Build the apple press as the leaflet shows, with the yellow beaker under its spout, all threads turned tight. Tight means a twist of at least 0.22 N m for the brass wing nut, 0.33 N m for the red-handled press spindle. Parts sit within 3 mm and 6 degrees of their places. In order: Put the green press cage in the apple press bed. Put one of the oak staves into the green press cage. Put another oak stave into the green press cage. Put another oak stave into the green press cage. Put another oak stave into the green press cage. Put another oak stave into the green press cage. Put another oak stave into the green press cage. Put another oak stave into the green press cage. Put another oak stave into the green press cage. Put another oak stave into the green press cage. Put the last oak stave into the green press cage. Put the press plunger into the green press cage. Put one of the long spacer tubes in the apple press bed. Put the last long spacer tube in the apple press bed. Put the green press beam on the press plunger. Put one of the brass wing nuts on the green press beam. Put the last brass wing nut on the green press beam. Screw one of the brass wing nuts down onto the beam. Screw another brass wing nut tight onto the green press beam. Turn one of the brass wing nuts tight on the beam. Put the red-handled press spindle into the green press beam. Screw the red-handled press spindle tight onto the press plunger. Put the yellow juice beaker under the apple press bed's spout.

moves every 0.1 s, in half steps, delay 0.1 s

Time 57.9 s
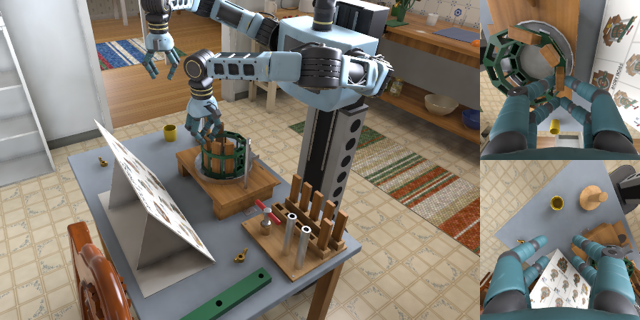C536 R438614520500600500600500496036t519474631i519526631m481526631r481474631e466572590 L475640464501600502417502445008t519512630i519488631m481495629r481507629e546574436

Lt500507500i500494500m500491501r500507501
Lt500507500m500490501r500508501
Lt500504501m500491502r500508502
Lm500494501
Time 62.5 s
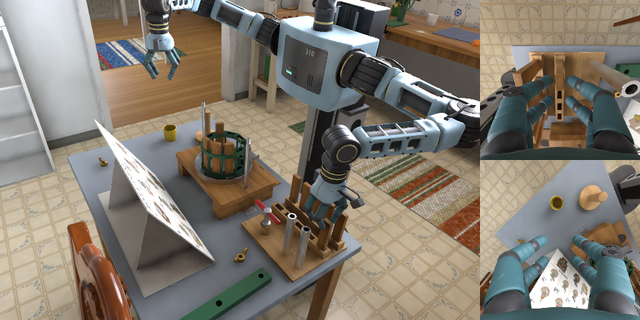C536 R438614520500600500600500496036t519474631i519526631m481526631r481474631e466572590 L555658401500600500417500445016t519515631i519483631m481484631r481516631e630597420

Li500505500m500505500
Lt500499500i500503500m500502500r500499500
Lt500493496i500511495m500509496r500490495
Lt500487494i500519491m500516492r500483491
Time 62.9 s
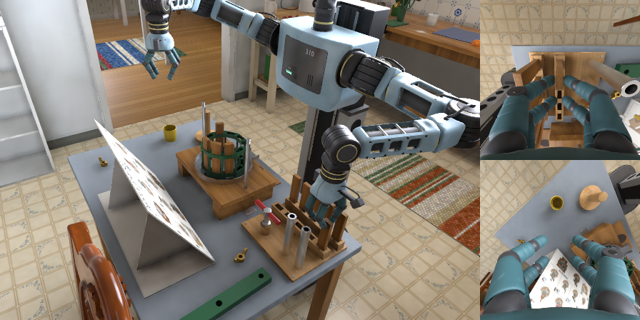C536 R438614520500600500600500496036t519474631i519526631m481526631r481474631e466572590 L555658401500600500417500445009t519512632i519486632m481489631r481511631e630597420

L502478501i500518491
L502436501
L483408523500504500500i500517492r500489495
L455400560500512500500t500489495m500510495
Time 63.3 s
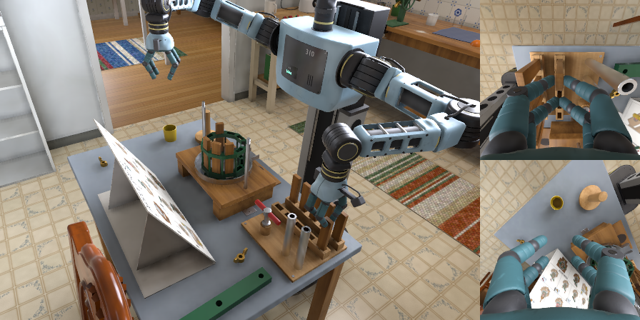C536 R438614520500600500600500496036t519474631i519526631m481526631r481474631e466572590 L555655401500600500417500445006t519510631i519488631m481493628r481505628e630597420

L428408595501518498500r500490495
L413420619501524498500
L409426631501526498500i500516493m500510496e403428470
L412430639501526498500e395420477
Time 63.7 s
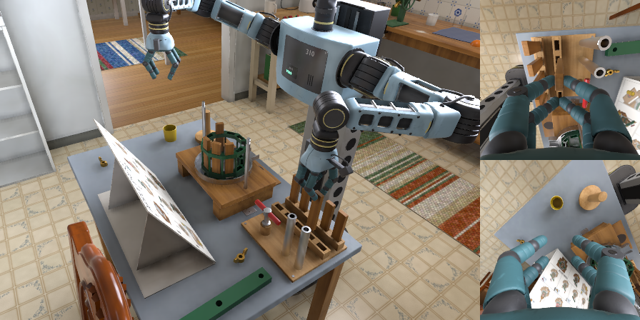C536 R438614520500600500600500496036t519474631i519526631m481526631r481474631e466572590 L546641412500600500413500451006t519510631i519488631m481493628r481505628e623592416

L414430642502526501500t500490496e387414488
L417432642502526501500e379416498
L417432642503526499500e373414510
L413432640503526499500i500515493m500509496r500491496
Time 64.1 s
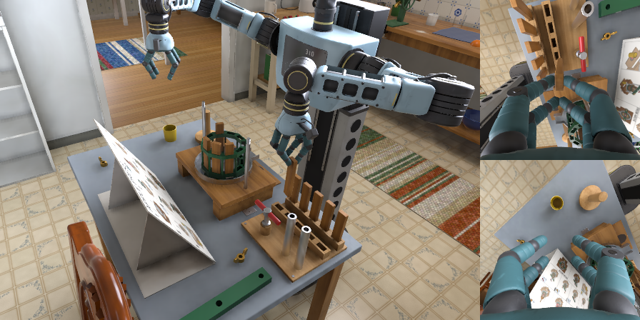C536 R438614520500600500600500496036t519474631i519526631m481526631r481474631e466572590 L532630432501600499407500463007t519510631i519488631m481493629r481505628e606579413

L410432638503526499500
L403432634502526501500
L393434627502528501500t500491496m500508496r500492496
L380438618502528501500e356450576
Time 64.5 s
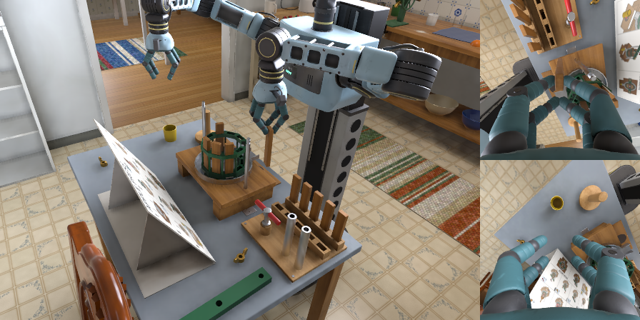C536 R438614520500600500600500496036t519474631i519526631m481526631r481474631e466572590 L518619452502600499403501476007t519510631i519488631m481493629r481505629e585567417

L366444601502528501500i500514494e357462588
L353450583502526501500e360478599
L347458564502526501500e368494605
L346466548502524501500
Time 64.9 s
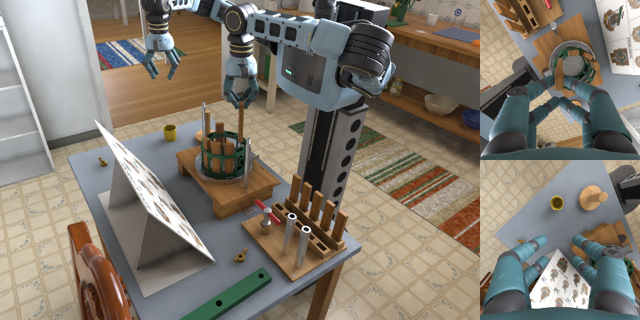C536 R438614520500600500600500496036t519474631i519526631m481526631r481474631e466572590 L499610468503600499400502491007t519510631i519488631m481493629r481505629e563560429

L371490534501520503500
L415526521
L456556511
L484566501
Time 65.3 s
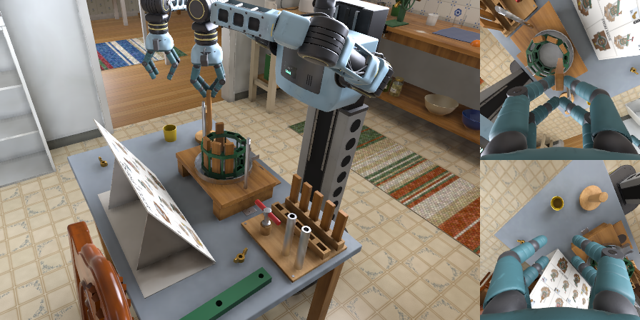C536 R437615520500600500600500496036t519474631i519526631m481526631r481474631e466572590 L478608474503600499400503502007t519510631i519488631m481493629r481505629e546562444

L496558498i500515493r500491496
hold
hold
hold
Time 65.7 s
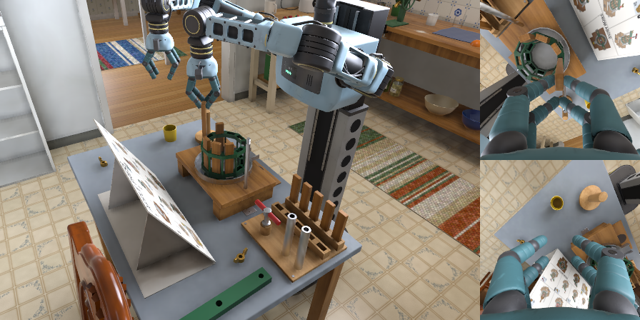C536 R438614520500600500600500496036t519474631i519526631m481526631r481474631e466572590 L475617475502600499400502503007t519510631i519488631m481493629r481505629e544565444

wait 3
L503500499
L504500497
L505502498
hold
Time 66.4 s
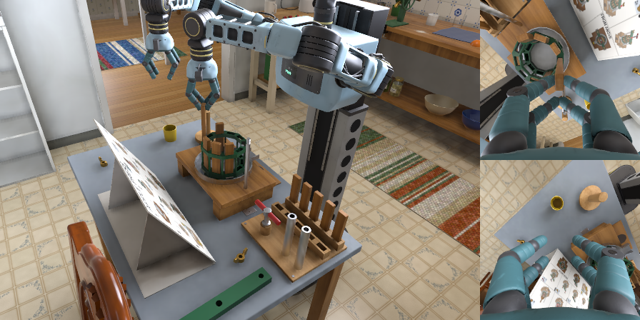C536 R438614520500600500600500496036t519474631i519526631m481526631r481474631e466572590 L475618475502600499400502503007t519510631i519488631m481493629r481505629e544566443

L505500498
hold
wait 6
L503502499
L502506501
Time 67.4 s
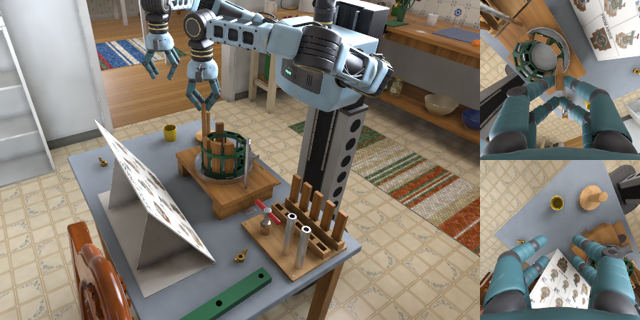C536 R438614520500600500600500496036t519474631i519526631m481526631r481474631e466572590 L476618474502600499400502503007t519510631i519488631m481493629r481505629e545566443

L502508501501502503500
L502510501
L503512499
L503514499500500500500
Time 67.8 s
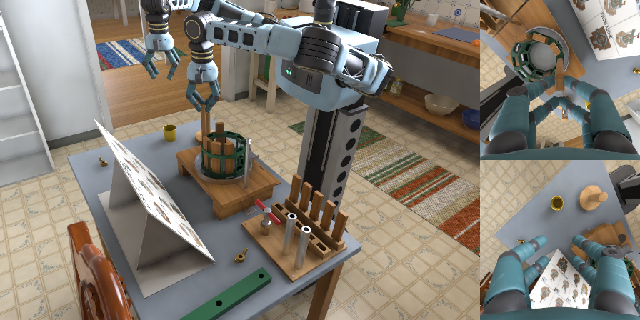C536 R438614520500600500600500496036t519474631i519526631m481526631r481474631e466572590 L475619475501600500400501504007t519510631i519488631m481493629r481505629e545566443

hold
L503506499
hold
hold
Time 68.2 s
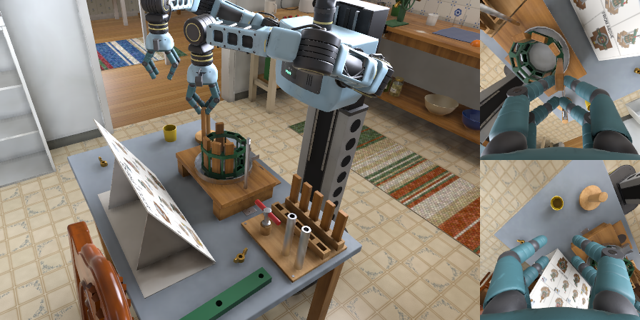C536 R438614520500600500600500496036t519474631i519526631m481526631r481474631e466572590 L475621475501600500400501503007t519510631i519488631m481493629r481505629e544567442

hold
L504514500
L504530500
L503552499
L503566499
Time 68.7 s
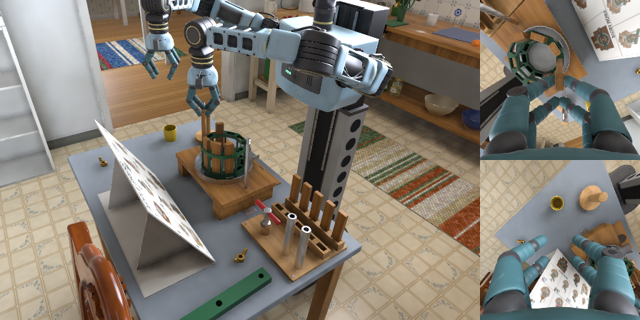C536 R438614520500600500600500496036t519474631i519526631m481526631r481474631e466572590 L475623475501600500400501503007t519510631i519488631m481493629r481505629e544568442

L503570499
L503566499502500501500
L504556500
L505544498
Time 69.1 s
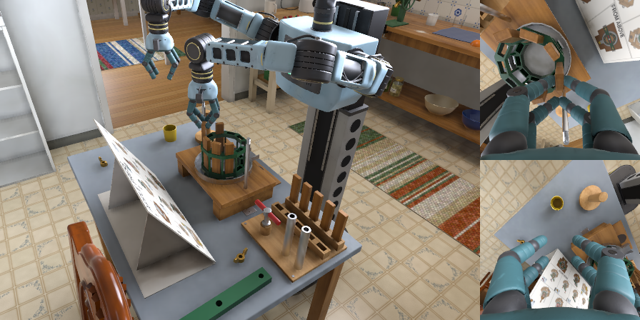C536 R438614520500600500600500496036t519474631i519526631m481526631r481474631e466572590 L475634475501600500400501503007t519510631i519488631m481493629r481505629e543572441

L504534500
L504526500
hold
L503508499
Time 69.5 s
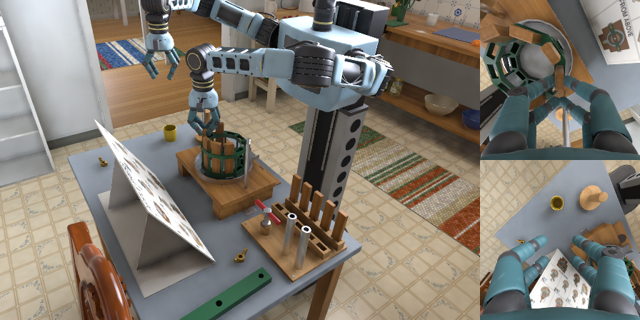C536 R438614520500600500600500496036t519474631i519526631m481526631r481474631e466572590 L475640475501600500400501503007t519510631i519488631m481493629r481505629e543574440

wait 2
Lt500493498i500512495m500506497r500494497
Lt500498499i500504498m500502499r500498499
Lt500501500i500499500m500499500r500501500
Lt500503500i500497500m500497500r500503500
Lt500505500i500495500m500495500r500505500
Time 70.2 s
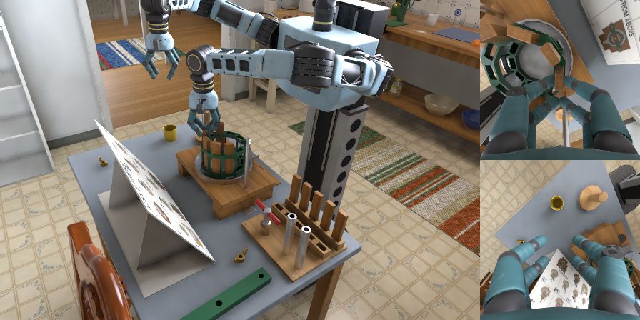C536 R438614520500600500600500496036t519474631i519526631m481526631r481474631e466572590 L475640474501600500400501503009t519512631i519486631m481492629r481506629e543575440

Lt500508500i500493500m500492501r500510501
Lt500506500i500495500m500492501r500510501
Lt500503500i500498500m500493501r500508501
Lm500496501r500505501
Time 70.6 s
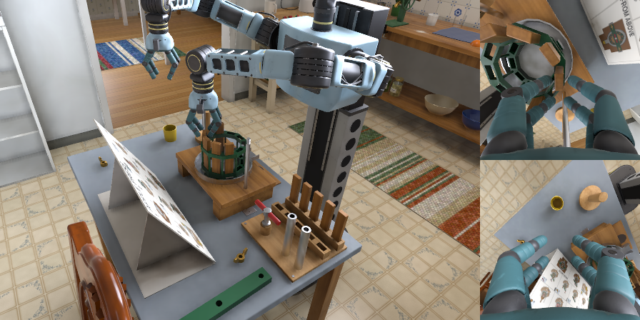C536 R438614520500600500600500496036t519474631i519526631m481526631r481474631e466572590 L475640474501600500400501503023t519519631i519480631m481485630r481515630e543575439

Lm500497501
L503494499
L503474499
L508450497502498501500
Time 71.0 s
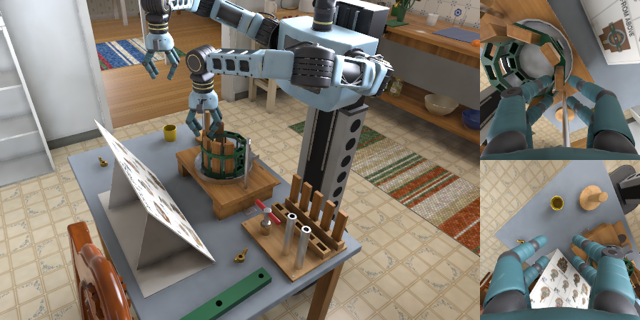C536 R438614520500600500600500496036t519474631i519526631m481526631r481474631e466572590 L475640474501600500400501503022t519519631i519480631m481481631r481518631e543575439

L539442486509490500500
L575446474515482501500e571470438
L617462462524472501500
L645478456529466501500
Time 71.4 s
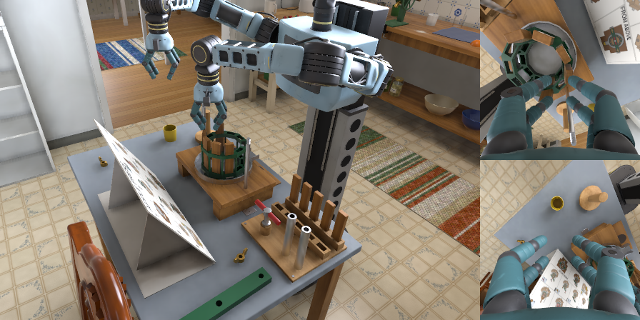C536 R437615520500600500600500496036t519474631i519526631m481526631r481474631e466572590 L481632473500600505400500498022t519519631i519480631m481481631r481518631e547572436

L663498456532462503500
L667514457534460504500
L668530455534460504500
L665540448533460506500
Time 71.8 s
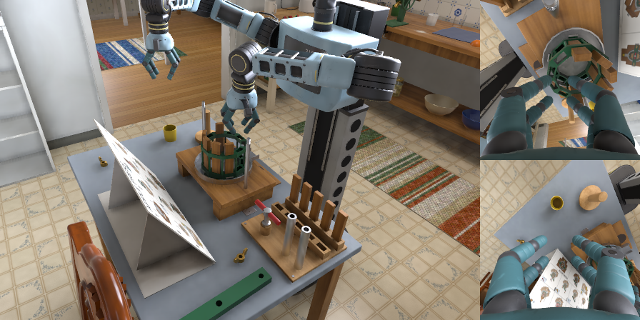C536 R438614520500600500600500496036t519474631i519526631m481526631r481474631e466572590 L504632466494598520402499478022t519519631i519480631m481481631r481518631e571572419

L659548441534460509500
L652552430533460510500
L641552416530462511500
L625554407528464512500
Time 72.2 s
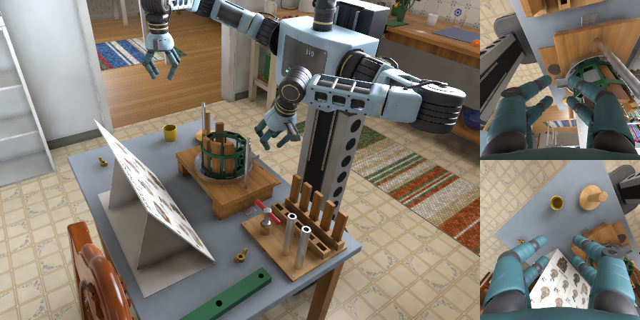C536 R438614520500600500600500496036t519474631i519526631m481526631r481474631e466572590 L528638457483592534409499458022t519519631i519480631m481481631r481518631e605584412

L595564421520472508500
L565576446513482505500
L535578471506490501500
L516570486
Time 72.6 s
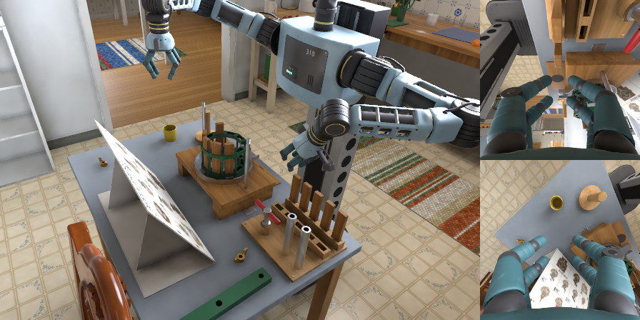C536 R438614520500600500600500496036t519474631i519526631m481526631r481474631e466572590 L542648445473587541416500445022t519519631i519481631m481481631r481518631e632598422

L509548496
hold
hold
hold
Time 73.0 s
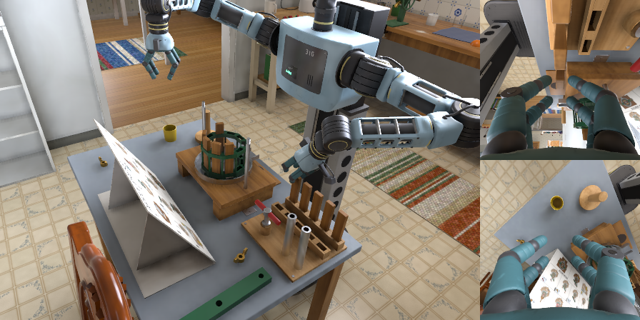C536 R438614520500600500600500496036t519474631i519526631m481526631r481474631e466572590 L543656444472587542417500444022t519519631i519480631m481481631r481518631e635599423

hold
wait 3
L498498504
hold
hold
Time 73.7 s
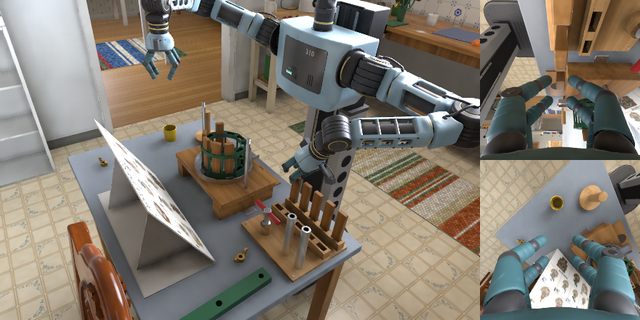C536 R438614520500600500600500496036t519474631i519526631m481526631r481474631e466572590 L543656444472587541417500444022t519519631i519480631m481481631r481518631e635599423

hold
hold
Lt500495500i500505500m500505500r500496500
hold
Lt500495500r500496500
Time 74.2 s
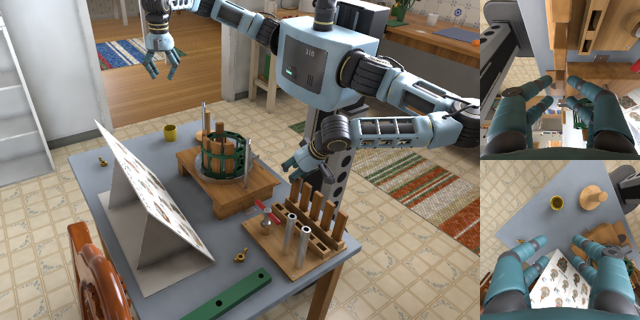C536 R438614520500600500600500496036t519474631i519526631m481526631r481474631e466572590 L543656444472587541417500444018t519517631i519482631m481483631r481517631e634599423

Lt500495500i500505500m500505500r500496500
Lt500495500i500505500m500505500r500496500
Lr500496500
Lt500496498i500506498m500505498r500495498
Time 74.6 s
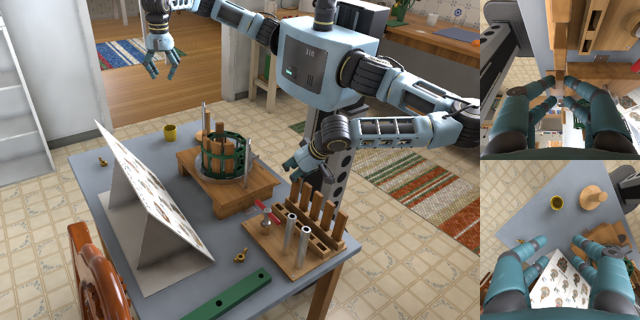C536 R438614520500600500600500496036t519474631i519526631m481526631r481474631e466572590 L543656444472587541417500444009t519512631i519486631m481488631r481512631e634599423

Lt500489494i500518491m500515492r500485492
L501476503t500484491i500525486m500522487r500478488
L501436503t500487493i500522488m500516491r500484491
L483400511500510500500t500486494i500523489m500515492r500485493
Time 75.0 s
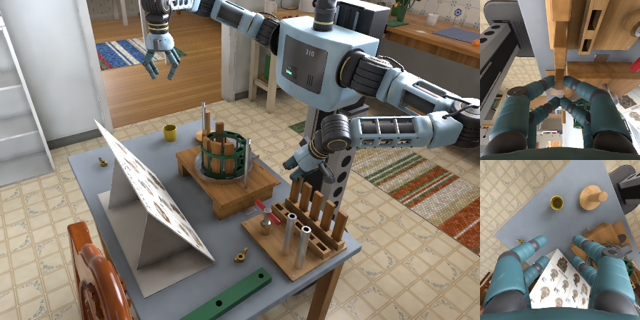C536 R438614520500600500600500496036t519474631i519526631m481526631r481474631e466572590 L543654444472587541417500444006t519510630i519488631m481495628r481506628e634599423

L452382531500530500500t500485493i500524487m500517491r500484491
L419378550500548500500t500484493i500525487m500518490r500482491e370428439
L398378562500560500500e334408438
L389380566500564500500m500517490r500483491
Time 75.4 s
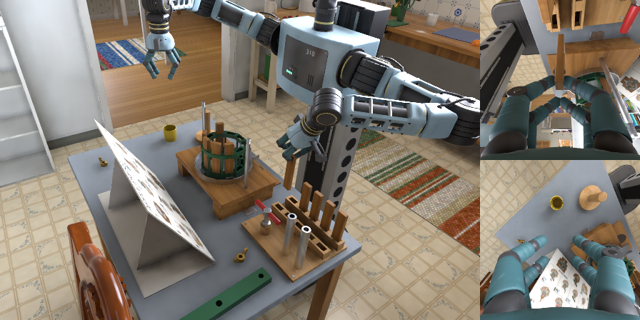C536 R438614520500600500600500496036t519474631i519526631m481526631r481474631e466572590 L536637449479587545410500457006t519510630i519488631m481495628r481506628e626594418

L387380570500564500500
L384384575502566501500t500486493i500523488m500516491r500485491
L380392579502570501500
L371406584502574501500t500487494i500522489m500515492r500486492
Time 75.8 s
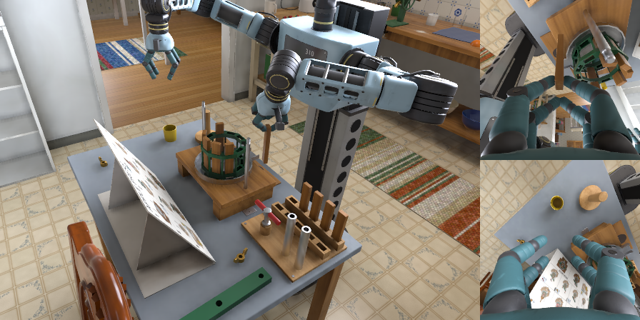C536 R438614520500600500600500496036t519474631i519526631m481526631r481474631e466572590 L518619458496587549400501490006t519510630i519488631m481495628r481505628e599579412

L363424589502578501500e285448584
L357438592502582501500
L355448596502584501500
L370468590502576501500
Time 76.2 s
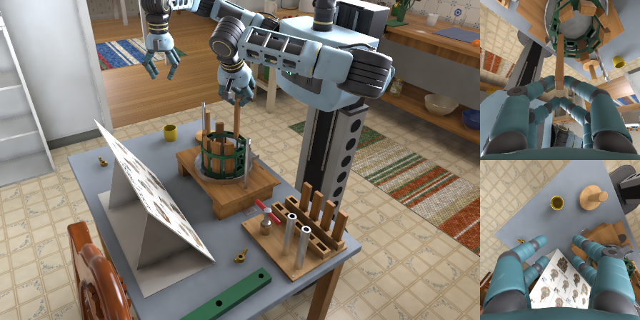C536 R438614520500600500600500496036t519474631i519526631m481526631r481474631e466572590 L498607470517587546405502531006t519510630i519488631m481495628r481505628e566570422

L397498577502562501500
L433528555502542501500
L465548529501524503500
L487546511
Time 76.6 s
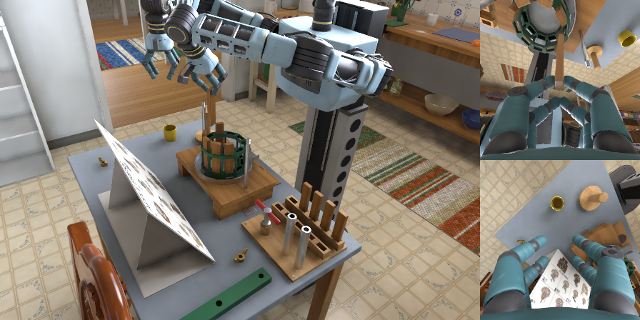C536 R437615520500600500600500496036t519474631i519526631m481526631r481474631e466572590 L482607480532586539420502560006t519510630i519488631m481495628r481505628e541571444

L497534501
hold
hold
hold
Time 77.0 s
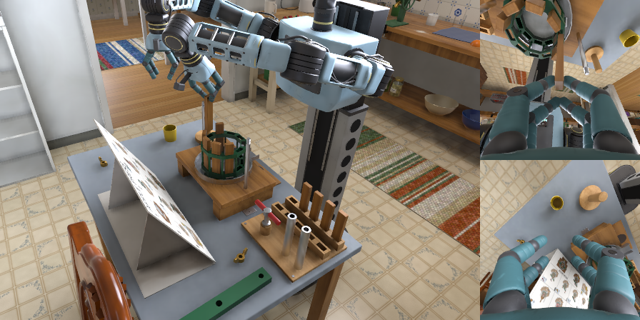C536 R438614520500600500600500496036t519474631i519526631m481526631r481474631e466572590 L480612481532587539422501562006t519510630i519488631m481495628r481505628e538574447

hold
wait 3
L505498498
hold
hold
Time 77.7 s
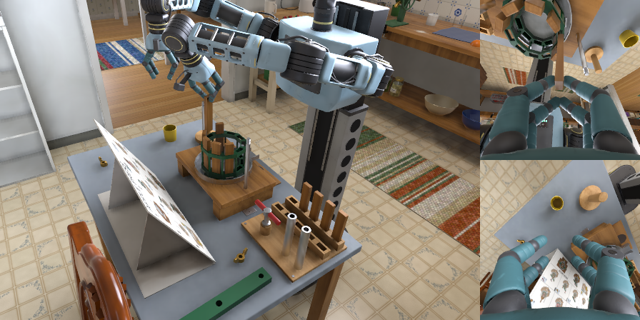C536 R438614520500600500600500496036t519474631i519526631m481526631r481474631e466572590 L480612481532587539421501562006t519510630i519488631m481495628r481505628e538574447

L505500498
hold
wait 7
L504508500t500488495m500514492r500487493
L504518502499502497500
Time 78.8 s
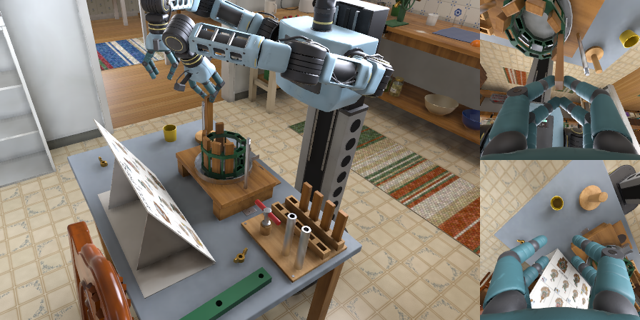C536 R438614520500600500600500496036t519474631i519526631m481526631r481474631e466572590 L481612481532587539421501562006t519510630i519488631m481495628r481505628e538574446

L502524501
L502522501
L503518499
L504516500
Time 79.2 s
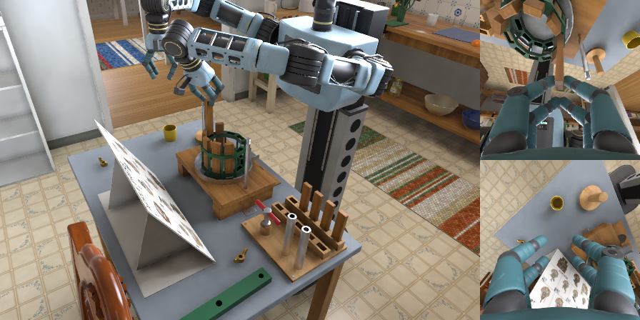C536 R438615520500600500600500496036t519474631i519526631m481526631r481474631e466572590 L480616481533586538422502563006t519510630i519488631m481495628r481505628e538576446

L505514498
L504514500
hold
L503506499
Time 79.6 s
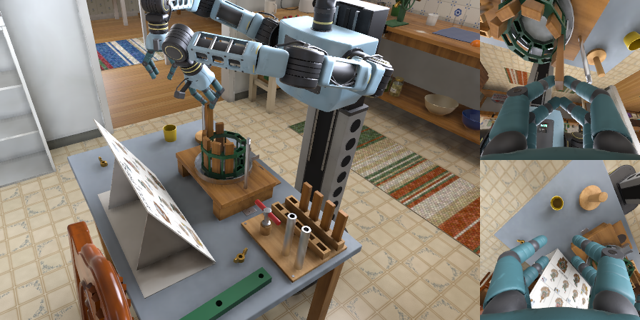C536 R438614520500600500600500496036t519474631i519526631m481526631r481474631e466572590 L481618481533586538422502563006t519510630i519488631m481495628r481505628e538577446

hold
hold
hold
L504514500
L504532500
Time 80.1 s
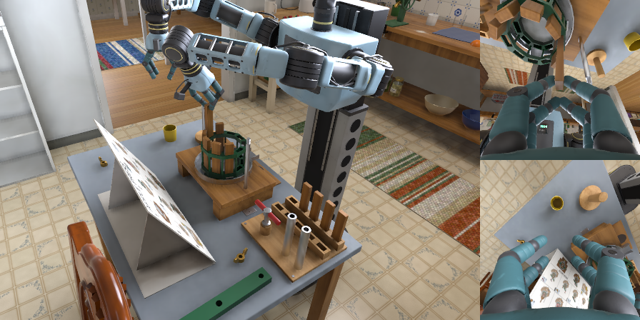C536 R438614520500600500600500496036t519474631i519526631m481526631r481474631e466572590 L480619481533586538422502563006t519510630i519488631m481495628r481505628e538577446

L504554500
L503566499
L503568499
L504560500
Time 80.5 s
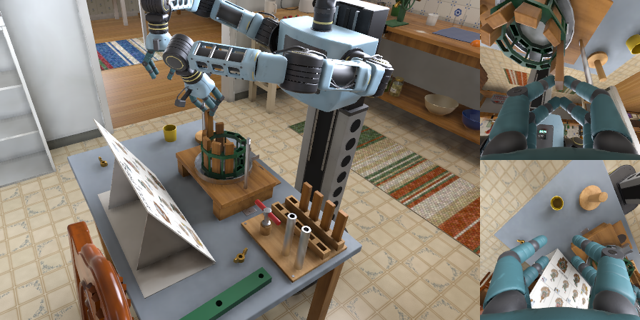C536 R438614520500600500600500496036t519474631i519526631m481526631r481474631e466572590 L480625481533586538422502563006t519510630i519488631m481495628r481505628e538580444

L504546500
L504532500
L503522499
L503516499
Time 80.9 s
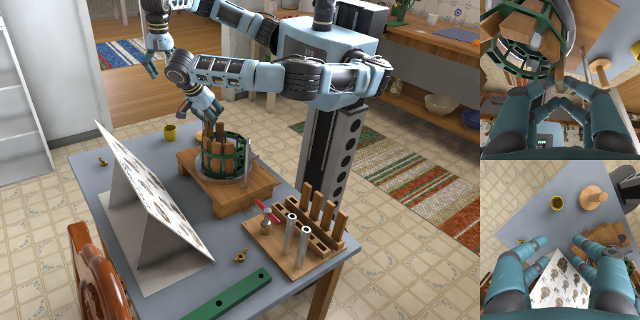C536 R438614520500600500600500496036t519474631i519526631m481526631r481474631e466572590 L481633481533586538422502563006t519510630i519488631m481495628r481505628e537584443

L503512499
hold
L504502500
hold
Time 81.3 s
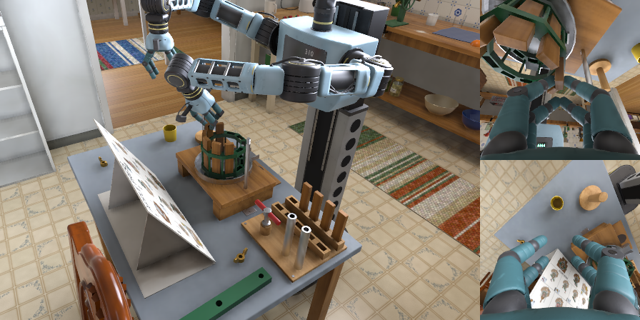C536 R438614520500600500600500496036t519474631i519526631m481526631r481474631e466572590 L480636481533586538422502563006t519510630i519488631m481495628r481505628e537585443

hold
hold
L503504499e497498505
L503510499
L503512499
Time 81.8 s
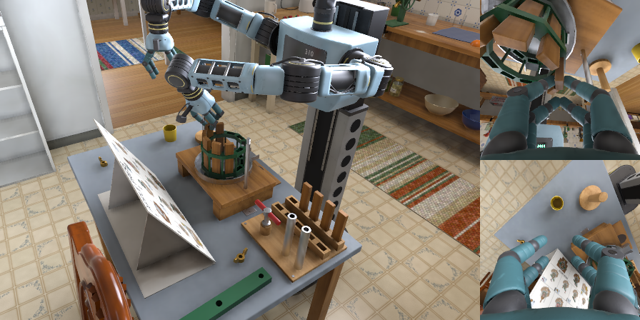C536 R438614520500600500600500496036t519474631i519526631m481526631r481474631e466572590 L480636481533586538422502563006t519510630i519488631m481495628r481505628e537585443

L504510500
hold
hold
hold
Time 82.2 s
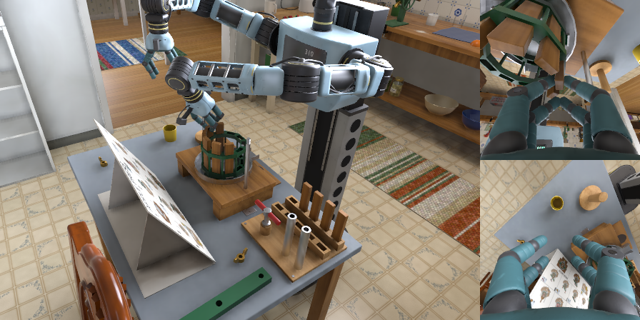C536 R438614520500600500600500496036t519474631i519526631m481526631r481474631e466572590 L481638481533586538422502563006t519510630i519488631m481495628r481505628e537585443

L503500499
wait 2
Lt500491497i500517492m500510495r500491495
Lt500497499i500506498m500503499r500497499
Lt500501500i500499500m500499500r500501500
Lt500503500i500497500m500497500r500503500
Lt500505500i500495500m500495500r500505500
Lt500507500i500493500m500491501r500508501
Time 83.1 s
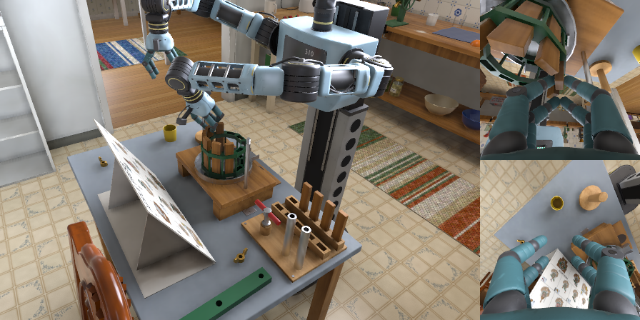C536 R438614520500600500600500496036t519474631i519526631m481526631r481474631e466572590 L480638481533586538422502563010t519512631i519486631m481493629r481507629e537585443

Li500495500m500491502r500509502
Lt500503500i500498500m500492502
Lm500494501r500505501
Lm500494501r500503501
